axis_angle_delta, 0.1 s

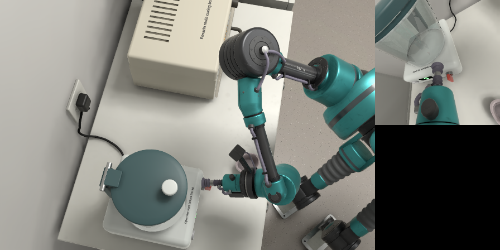R 453 -255 114, 67 -61 -42, -73 -64 -24, 40. Camera 608 -105 1037, -21 -29 -93, -81 59 0

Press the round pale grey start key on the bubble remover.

position: 1.7 4.6 -2.1; rotation: 0.68 -0.60 0.41 6.1
